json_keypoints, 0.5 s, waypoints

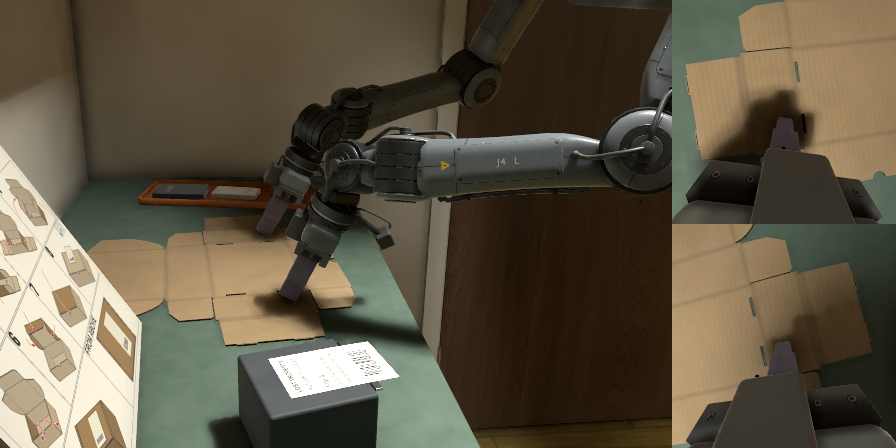R 586 -173 820, 47 2 -88, 4 -100 0, 0. L 558 104 820, 41 -9 -91, -21 -98 0, 0. Base. Camera 624 1017 1242, -13 -93 -33, -99 13 2
{"right": {"points": [529.8, -174.5, 926.1, 585.3, -162.5, 820.0, 586.0, -182.5, 820.0]}, "left": {"points": [508.6, 115.2, 928.2, 556.0, 94.1, 819.6, 560.3, 113.7, 819.5]}, "base": [0.0, 0.0, 0.000]}

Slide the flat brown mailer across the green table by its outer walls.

{"right": {"points": [509.9, -179.5, 918.9, 561.5, -168.2, 810.6, 562.0, -188.6, 810.6]}, "left": {"points": [496.8, 110.2, 919.9, 541.4, 89.2, 810.0, 546.1, 108.9, 810.0]}, "base": [0.1, 0.1, 0.000]}
